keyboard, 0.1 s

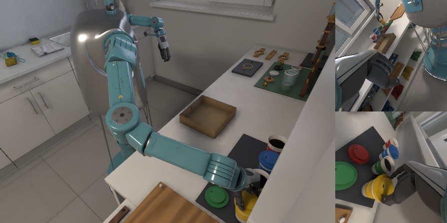R 204 624 328, 18 96 -22, 81 -1 58, 41, tips 10 8 124, 16 84 126, 6 45 63. L -64 580 1261, 0 100 0, -44 0 90, 29, tips 15 -25 124, 21 -69 125, 4 -69 125. Base. Camera 743, -5 63 78, 100 7 0

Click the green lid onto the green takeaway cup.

R> z3 thumb 1 0 0 middle 0 0 1
